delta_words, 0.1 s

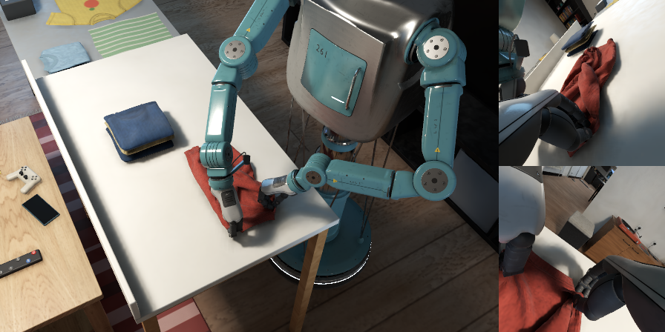R -16 1156 765, -2 100 6, 31 7 -95, 1, tips 16 43 120, 21 58 123, 5 60 123. L 98 1156 840, 0 100 1, 99 0 -16, 0, tips 17 -43 122, 22 -56 125, 5 -50 122. Base. Camera 1171, 2 76 65, 100 -3 0

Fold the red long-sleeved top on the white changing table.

R left 1 down 2 away 2 close 1t503522489i499484493m500493497 L right 1 down 2 tipaway 0t504468482i497524488m499506496 B500500500
